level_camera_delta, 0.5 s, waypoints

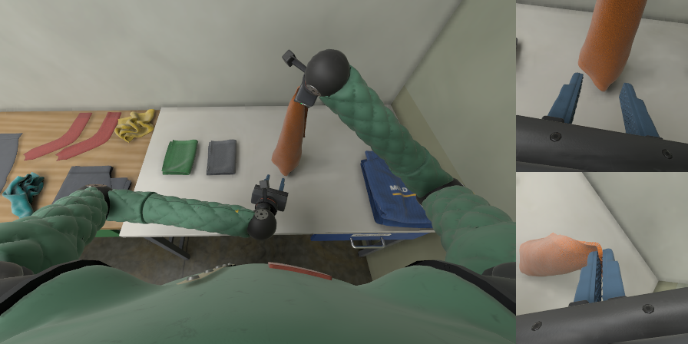R 139 406 545, -1 70 71, 40 -65 65, 4. L 62 654 366, 25 38 89, 96 0 -28, 44. Base. Head 0 58. Camera 1674, 0 85 52, 100 0 0

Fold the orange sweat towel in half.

R499484503499527527502 L496492500501502499500 B500501500 E500500
